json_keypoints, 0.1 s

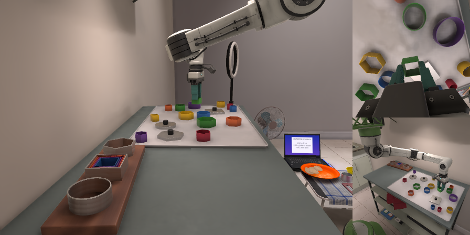R 710 -368 86, 0 0 -100, -15 -99 0, 38. Base. Camera 446 818 289, 29 -92 -25, -96 -29 -3
{"arm": {"points": [709.9, -367.9, 205.7, 714.6, -339.3, 85.7, 706.2, -396.6, 85.7]}, "base": [0.0, 0.0, 0.000]}

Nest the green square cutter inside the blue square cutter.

{"arm": {"points": [714.4, -329.3, 230.4, 717.1, -303.1, 110.4, 710.9, -354.8, 110.3]}, "base": [-0.1, -0.1, 0.000]}
